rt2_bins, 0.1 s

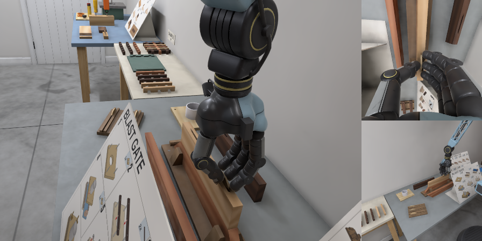R 608 190 957, 10 3 -99, 98 19 10, 1, tips 0 -15 176, 30 10 178, 0 10 178, -30 8 178. Camera 454 -214 1305, 12 86 -50, 99 -10 8

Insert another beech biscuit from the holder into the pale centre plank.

0 128 128 128 128 128 128 254 128 128 128 128 128 128 128 128 128 128 128 128
